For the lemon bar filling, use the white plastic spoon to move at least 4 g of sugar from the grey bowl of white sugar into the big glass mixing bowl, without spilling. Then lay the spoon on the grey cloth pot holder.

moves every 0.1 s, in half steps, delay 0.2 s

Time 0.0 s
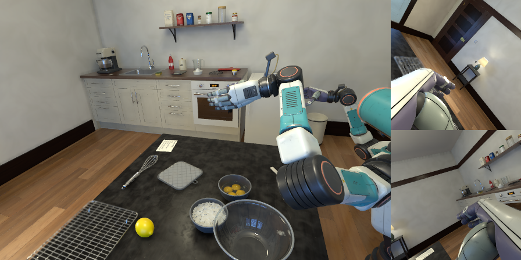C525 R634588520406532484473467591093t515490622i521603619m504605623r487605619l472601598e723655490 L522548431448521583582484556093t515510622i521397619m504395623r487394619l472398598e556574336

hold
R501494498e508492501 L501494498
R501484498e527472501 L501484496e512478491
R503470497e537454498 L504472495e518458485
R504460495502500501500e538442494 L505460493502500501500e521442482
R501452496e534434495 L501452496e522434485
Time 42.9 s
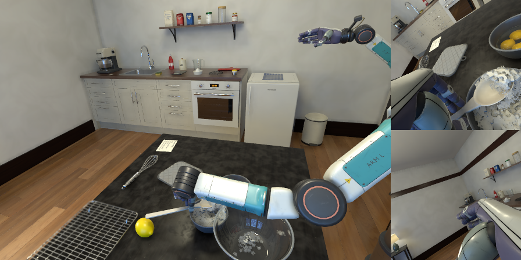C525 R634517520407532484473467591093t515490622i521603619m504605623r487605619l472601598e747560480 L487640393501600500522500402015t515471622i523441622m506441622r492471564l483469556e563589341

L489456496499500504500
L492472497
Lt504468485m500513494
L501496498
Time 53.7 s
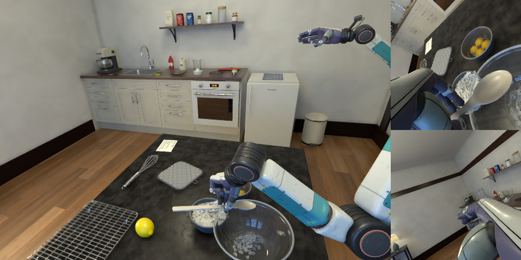C525 R634517520407532484473467591093t515490622i521603619m504605623r487605619l472601598e747560480 L516622371484598488520491402015t514470621i524439622m505440623r492471564l483469556e593612336

L498504495512500491500e494492487
hold
Li497515495m501517491
hold
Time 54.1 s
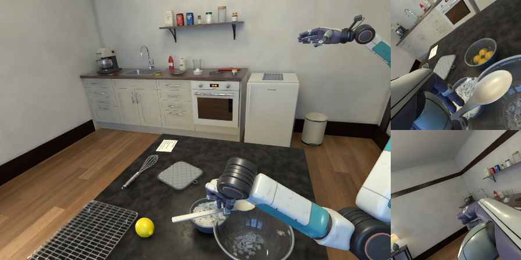C525 R635517520407532484473467591093t515490622i521603619m504605623r487605619l472601598e747560480 L516624370493600498520500402015t514470621i524439622m505440623r492471564l483469556e591610333

hold
L482498540504490501500m496515492
L464496585508480503500
L458494602509476505500
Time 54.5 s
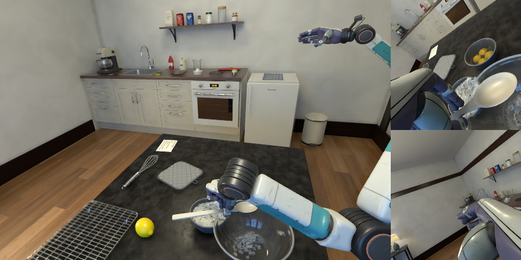C525 R634516519407532484473467590093t515490622i521603619m504605623r487605619l472601598e747560480 L515624373493600499523501403015t513470622i523440622m510440622r492471564l483469556e591611334

L459494600511476506500t505471487i498513496m496517492e484506569
L459494598511476506500e486504571
L459494598510476508500e486502569
R498500499 L458496595510476508500e489500568
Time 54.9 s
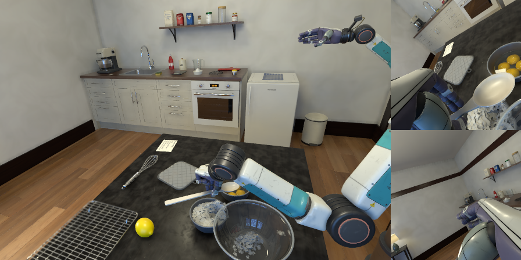C525 R635516520406532484473467591093t515490622i521603619m504605623r487605619l472601598e747560480 L505623395489599504540508409015t514470622i522439622m505440622r492471564l483469556e586611349

L458494595511476506500e487496572
L460494596511476506500e489490574
L459494598511476506500e491488575
L459494598508476507500e491484575
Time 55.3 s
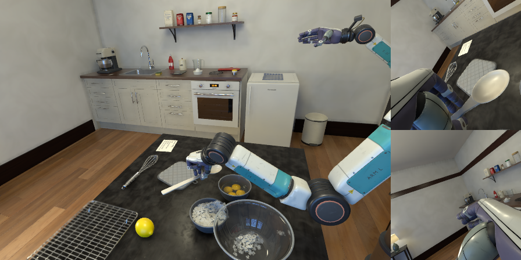C525 R634517520407532484473467591093t515490622i521603619m504605623r487605619l472601598e747560480 L496622416485598509555516418015t515470622i522439622m504440622r492471564l483469556e584610364

L459494598508476507500e492480578
L461494594511478506500e494474576
L462494590511478506500
L465496587508478507500
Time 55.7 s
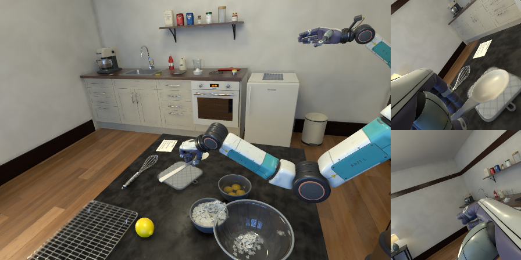C525 R634517520407532484473467591093t515490622i521603619m504605623r487605619l472601598e747560480 L487621437479597513567524430015t515470622i522439622m504440622r492471564l483469556e581605381

L466496584508480507500
L468496580509480505500
L468496573507480505500
L470496572507482505500t502471487i499515495
